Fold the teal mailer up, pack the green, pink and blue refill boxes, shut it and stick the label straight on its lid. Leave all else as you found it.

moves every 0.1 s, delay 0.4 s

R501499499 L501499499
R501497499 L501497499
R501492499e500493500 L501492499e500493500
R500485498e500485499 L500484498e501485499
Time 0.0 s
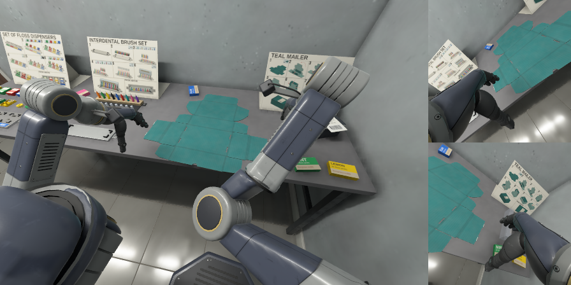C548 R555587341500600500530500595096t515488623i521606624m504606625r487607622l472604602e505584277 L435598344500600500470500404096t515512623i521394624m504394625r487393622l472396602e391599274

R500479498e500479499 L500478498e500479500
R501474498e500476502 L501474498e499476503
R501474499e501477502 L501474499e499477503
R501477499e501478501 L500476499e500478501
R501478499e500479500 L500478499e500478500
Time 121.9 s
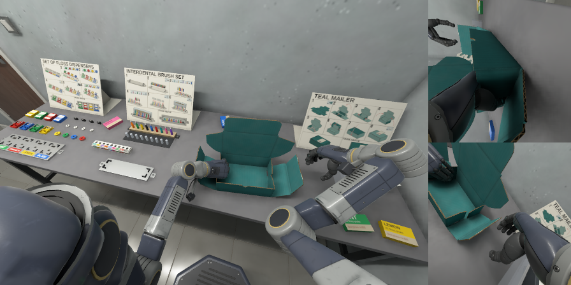C548 R594628330499600500470500595054t515512624i521581625m504582626r488582622l473581611e549616278 L508662353512573568402500517000t512461625i521447625m504448625r487450623l472450610e452637255

Rl499503498
Rl499503498
Rl499503498
Rl499504498
Rl499504498 Lt504487496
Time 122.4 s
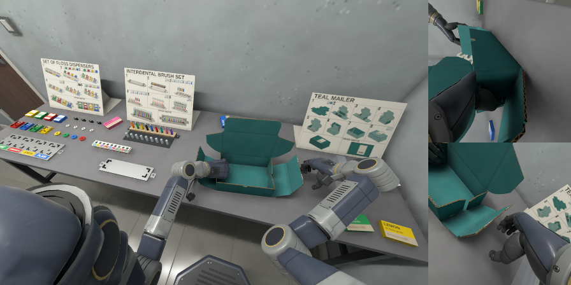C548 R594645331500600499479501598054t515512624i521581625m504582626r488582622l473581611e545624268 L508662353512573568402500517000t512461625i521447625m504448625r487450623l472450610e452637255

Rl499504498 L499510500503500499500t505482493i500506497m500505498r501504498
Rl499504498 L499508500504500499500t505480493i500507497
Rl499503498 L499506500505501499500
Rl499503498 L499504501506501499500t504480493
Rl499503498 Li499508497
Rl499504498
Rl499504498
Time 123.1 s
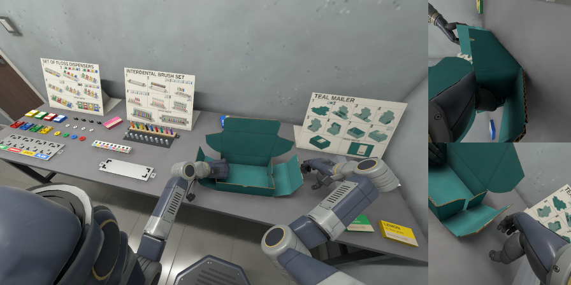C548 R594645331500600499479501598054t515512624i521581625m504582626r488582622l473581611e545624268 L508662353512571569402500518000t513461625i521447625m504448626r487450622l472450609e452637254

Rl499504498
R499500500l499504498 Lm501506497
R489500503501495499500l499504498
R477500506501488499500l500503498
R471499507500484499500l500503498e494499501
R471499506500484500500l499503498e494497503 L499506500
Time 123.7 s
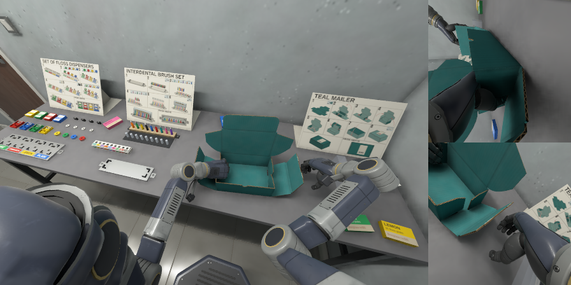C548 R594645331500600499479500598054t515512624i521581625m504582626r488582622l473581611e545624268 L508661353512570570402500518000t513460625i521446625m504448626r487450622l472450609e452637253

R477498506500484500500l499504498
R482496505500482500500l499504498
R484495505500482501500l499504498
R484494505501482501500l499504498
R485493505502482501500i500501500l499503498
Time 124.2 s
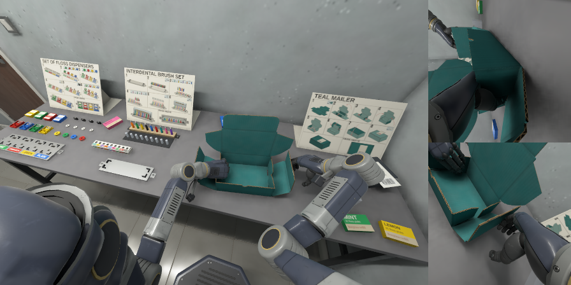C548 R583645334501600500459500591054t515512624i521581625m504582626r488582622l474581611e543623267 L508661353513570570402500518000t513460625i521446625m504448626r487450622l472450609e452637253

R485493505503482501500l499503498
R485494504504483500500i501502500l499503498
R485494503505484501500l499504498
R486496504507484501500l499504498 Lt502481493
R486498505508484501500l499504498
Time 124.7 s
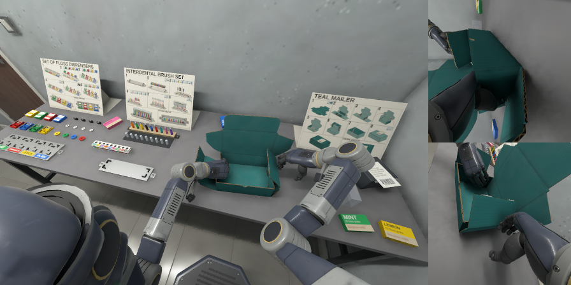C548 R574642337499600502431498572054t515512624i521581625m504582626r488582622l474581611e545621272 L508661353512570571402499517000t513460625i521446625m504448626r487450623l472450610e452637253

R485500505508485502500i501508501l499504498
R487500505509487503500l499503498e498498502
R488502505509489503500i500504500l499503498
R488503505510490504500l499503498
R489506505510491505500l499504498
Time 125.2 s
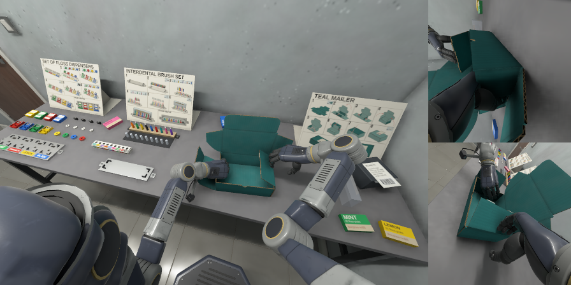C548 R566640340496599513412491546053t515512624i521579625m504582626r488582622l473581611e546619274 L508661353512570571402500518000t513460625i521446625m504448626r487450622l472450610e452637253

R490507506511493506500l499504498
R492508506511494507500i501500500l499504498
R493509505510496509500i500499500l499504498
R496507502507498506500l499503498
R499502500503499502500i500498500l499503498
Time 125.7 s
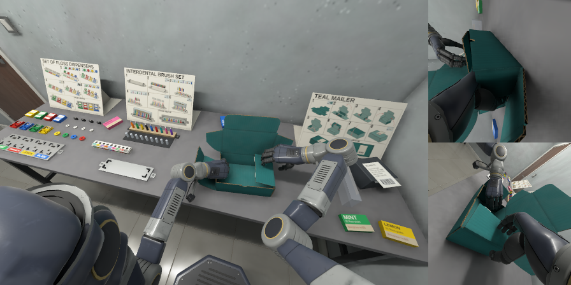C548 R559641343485595529405478524056t515512624i521584625m504582626r488582622l473581611e546620273 L508661353512570571402499517000t513460625i521446625m504448626r487450622l472450610e452637253

R499500500i500498500l499503498
Rl499504498
Ri500498500l499504498
Ri500498500l499504498
Ri500497500l499504498
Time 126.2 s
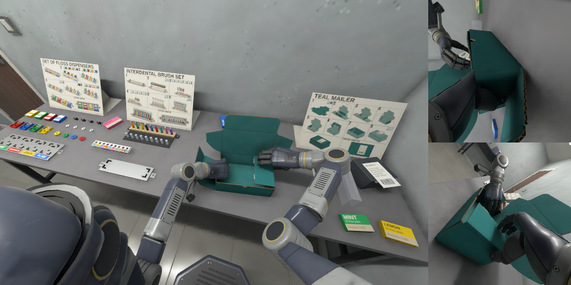C548 R556644346472587541407465513056t515512624i521584625m504582626r488582622l473581611e546621271 L508661353512570571402499517000t513460625i521446625m504448626r487450622l472450610e452637253

R499501500l499504498
Ri499497500l499503498 Ll501501499
Rl499503498
Rt500502500l499503498
Rl499504498
R499502500500500498500t500501500i500494500m500495500r500495500l499505498
R499506501501501492500i501495500l499505498
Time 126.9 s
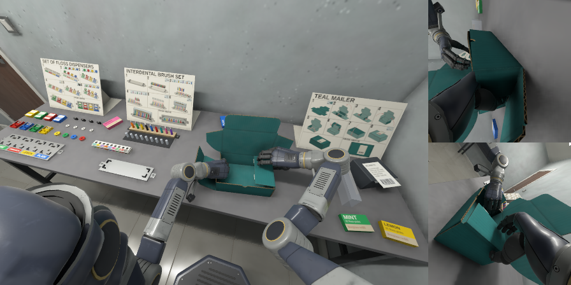C548 R556644346472587541407465513056t515511624i521581625m504582626r488582622l473581611e546621271 L508661353512570571401499517000t513460625i521446625m504448626r487450622l473450609e452637253

R499510501502501487500i501495500m500495500r500495500l499505498
R499511500502501485500i500495500m500495500r500495500l499504498
R499511500503501484500i500495500m500495500r500495500l499504498
R500510500503501486500t500499500i500501500m500495500r500494500l499506498
R501510500503501488500i500502500m500495500r500494500l499508498
R501509500503500490500m500495500r500494500
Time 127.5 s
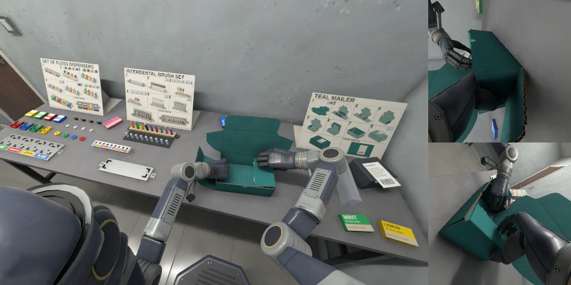C548 R556647347485589542404477513050t515512624i521577625m504576626r488577622l473582611e545623269 L508661353512570571401499517000t513460625i521446625m504448626r487450622l473450609e452637253

R502509500504500493500m500498500r500494500
R503508500504500497500t501509499i500495499m500498499r500499500
R504508499504500499500
R504507500505500499500
R503507500505500499500t500505500i500496500m500497500r500499500
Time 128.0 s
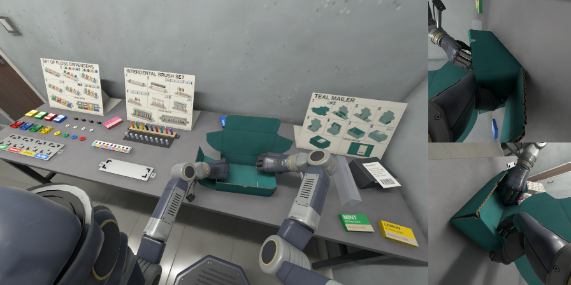C548 R558652347506588547401499514047t515511624i521577626m504570626r488568622l472589609e543627262 L508661353512570571401499517000t513460625i521446625m504448626r487450622l473450609e452637253

R503506499504500499500t500504500i500496500m500497500r500497500
R503506498504500499500i500496500m500497500
R503506499503500499500t500504500i500496500m500496500r500497500e498502495
R503507499502501500500t500504500i500495500e498501497
R502506499502501500500t500504499m500496499 Lt501481493i500509496m500507496r500503498l501500500
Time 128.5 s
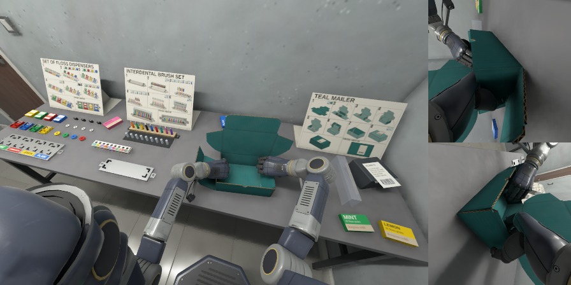C548 R560656347508583555401500514034t516521624i521572625m504568625r488567622l472590609e544629258 L508661353512570571401499517000t513460625i521446625m504448626r487450622l473450609e452637253

R502505499502500499500t500504499i500495499m500496499
R502504499t500504499m500496499
R502504499t500506499i500493499m500494499r500497500
Rt500507499i500492499m500493499
Rt500507499i500492499r500497500
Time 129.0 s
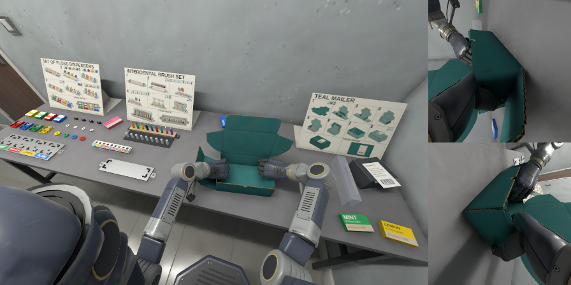C548 R561658347508580560401500514027t516526623i521570625m504566625r488563622l472590609e543630255 L508661353512570571401499517000t513460625i521446625m504448626r487450622l473450609e452637254

R502503499t500508498i500492498m501493498r500497500
Rt501510497i500491498m501492498r500497499
Rt501511497i500491498r500496499
Rt502511497i500491498m500492498
Rt502513497i500491498m500492498r500497499 Lr501503499l499500500
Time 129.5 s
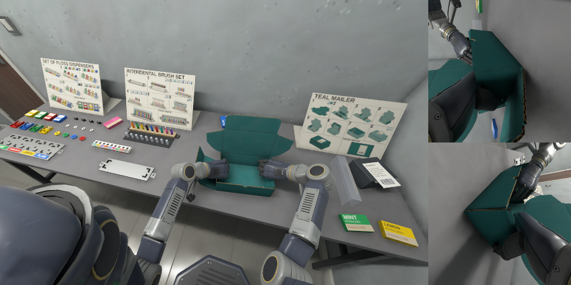C548 R561659347509579560401500514018t516531623i521566625m504563625r488561622l472590609e543631254 L508661353512570571401499517000t513460625i521446625m503448626r487450622l473450609e452637254

Rt502514496i500491498m500492498r500497499l500499500
Rt502516495i499490497m501491497r500496499
Rt503517494i499488496m501490496
R500501500t503518493m501489496l501498500
Rt503519493i500488496r501496498
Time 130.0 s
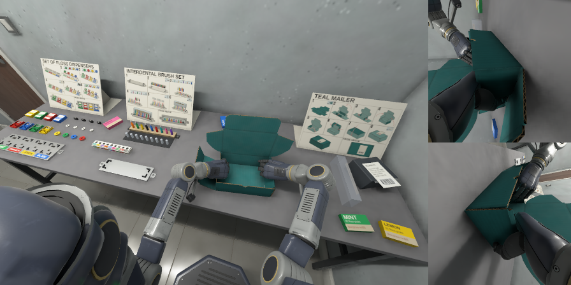C548 R561659347509579560401501514014t515533622i521562625m504561625r488559622l472590609e543631254 L508661353512570571401499517000t513460625i521446625m503448626r487450622l472450609e452637253

R500501500t504520492
Rt504521492i499488496m500489496l500499500
Rt504522491i499487495m500489495l500499500
Rt504523491m500488495l500499500
R500502500t505525490i500486495m500487495l500498500
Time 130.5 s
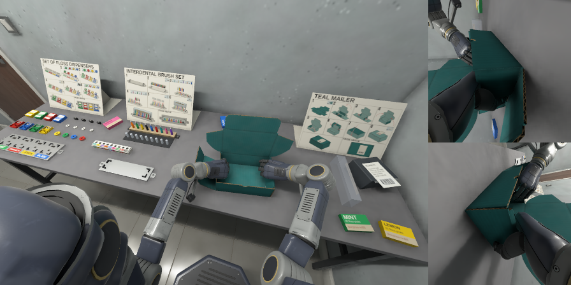C548 R561659347509579560401501514011t515534622i521560625m505559626r488558622l473587609e543631254 L508661353512570571401499517000t513460625i521446625m503448626r487450622l472450609e452637253

R500504500501500500500
R499507500503500500500t505526488i499485494
R499509500504500500500t506526488m502487494l500499500
R499511500503500500500
R498512500503500500500i499489496r500497499l500498500
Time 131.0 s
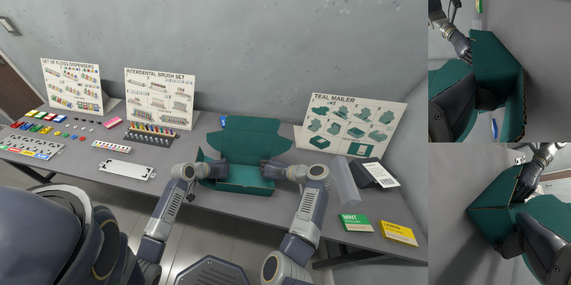C548 R561659347509579560401501514008t515535622i521559624m503558626r488557621l473585609e543631254 L508661353512570571401499517000t513460625i521446625m503448626r487450622l472450609e452637254

R498514499502500500500t504524489i499487495m500490495
R498516499501499500500
R498516500
R498516500l500499500
hold
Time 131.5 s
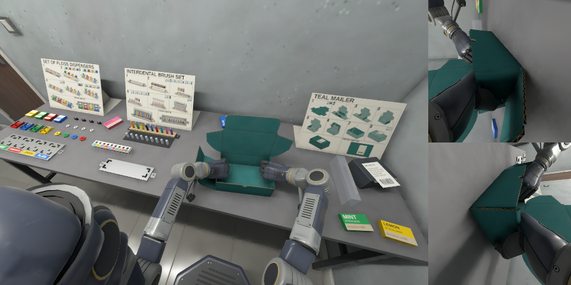C548 R562660348511575566401501515004t514537622i520555624m505555625r488556621l473582609e544632251 L508661354512570571401499517000t513460625i521446625m503448626r487450622l472449609e452637254

hold
R498517500t505522491i500490496m500492497l500499500
R498519500t504517494i501493497m500493497r500499500 Lt500484494i499508497m501506497r501504498l501501500
R499520500t504513496i501496498m500494498 Lt500485494i499507497
R499521500t504510497i500497499m501495498 Lt500486495i499507498
R499521500t504509498i500499500m501496499 Li499506498r501503499
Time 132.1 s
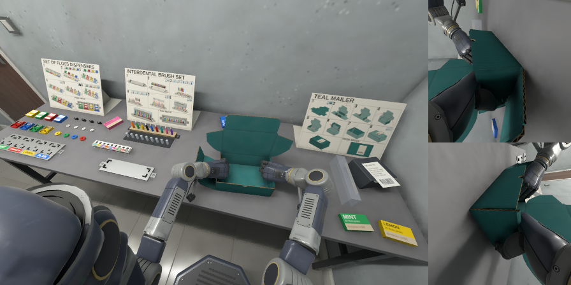C548 R562660348511575565401501516004t513536622i520555624m504555625r488556621l472581609e544632251 L508661354512570571401499517000t513460625i521446625m503448626r487450622l472449609e452637255

Rt504508498m501497499 Lm501505497l500501500
R500519500t504507498i501500500 Lt501486495
Rm500498499 Li500505498
Rt503507499i500501500 Lt501487496
Rt503506499
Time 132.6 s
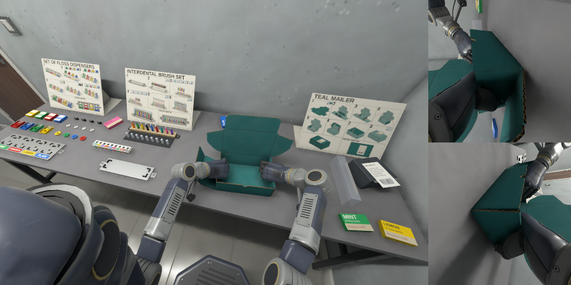C548 R561662348511576564401501516006t512533623i521554624m504554625r488555621l472580609e544632251 L508661354512570571401499517000t512461625i521447625m504448626r487450622l472450610e452637255

R501516500t502505499m500499499
R501511500t501502499m500499500
R501505500t500500499m500501500r500501500l500501500
R501497500t500498500i501502500m500502500r500503500l500503500
R500489499503498501500t500497500i501504500m500504500r500504500l500504500
R500476498499499502500t500496500i501505500m500504500r500505500
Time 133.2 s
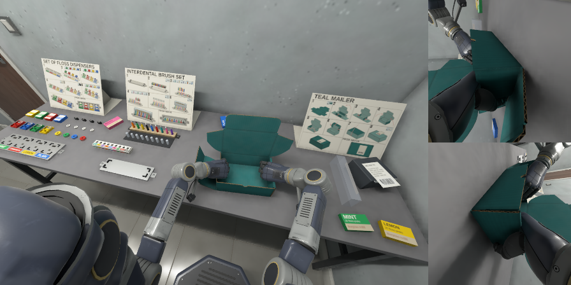C548 R561662348511577563401501516007t513532623i521555624m504554625r488555621l472580609e544632252 L508661354512570571401499517000t512461625i521447625m505448625r488450623l472450610e453637255

R499464497494500502500t501487501i500514501m500516500r500516501l500510498e496491521
R497460497490500502500i499516502m500514500
R496461497486499502500t502492501m500515500r500513500l500505499
R494466497481499502500m500507500r500506500l500499501
R491471497477500503500t501499500i500503500l500495502
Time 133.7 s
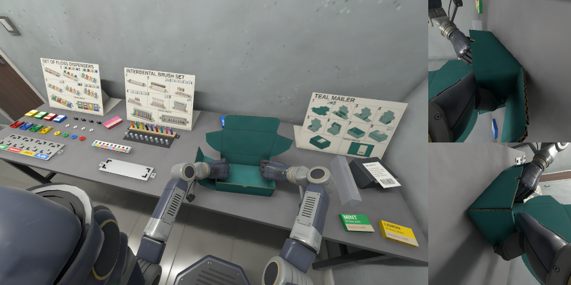C548 R561656347510577563401501514014t513529623i522559624m504558625r488559621l472584609e544631252 L508661353512570571402499517000t513461625i521446625m505448625r488450622l472450610e452637253

R485479499475500503500l500495501
R479487500475499503500l500494500
R471499501477500503500l500494500
R467509502481500502500e490485512
R477508501489500501500l500495500
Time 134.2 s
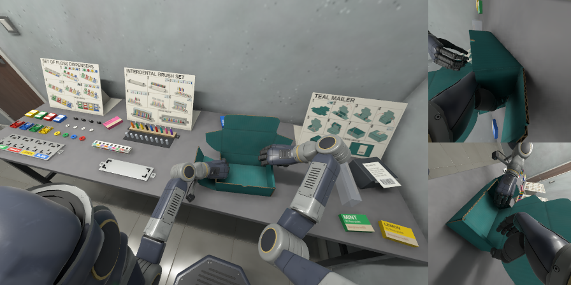C548 R558637344505593537401500513042t515518624i521575625m504575625r488576622l472590609e543621271 L508661353512570571402500517000t513461625i521446625m505448625r488450622l472450610e452637253

hold
hold
hold
R500501500
Lm500504498r500502499
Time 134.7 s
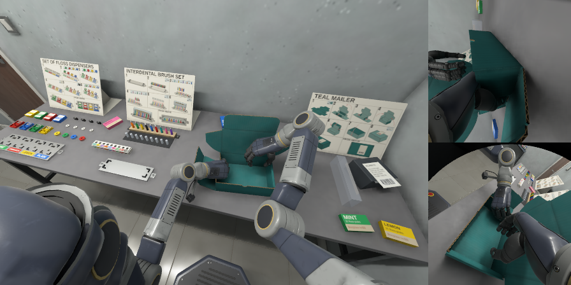C548 R544637343501600500401501513043t515518624i521576625m504576625r488576622l472581609e541612280 L508661353512570571402500518000t513461625i521446625m505448625r488450622l472450610e452637253

R499505500500500501500t500491500i500509500m500509500r500509500l500508500
R499514501t500483500i500517500m500517500r500516500l501513499
R499522501500499501500t500483500i500517500m500517500r500517500l501513498
R499527499i500510500
R499528499500500500500l500503499
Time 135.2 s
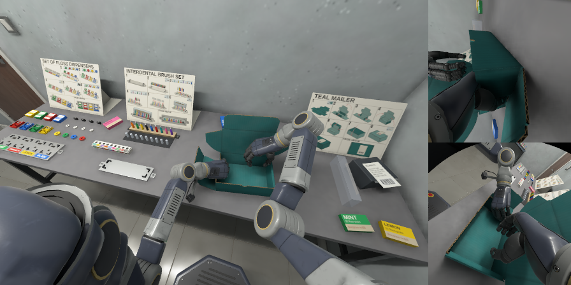C548 R544637343501600500401501513043t515518624i521576625m504576625r488576622l472579609e541612280 L508661353512570571402500517000t513461625i521446625m505448625r488450622l472450610e452637253

R500528499
R500526500l500501500
R500524500l500502500
R499521500
R499517499
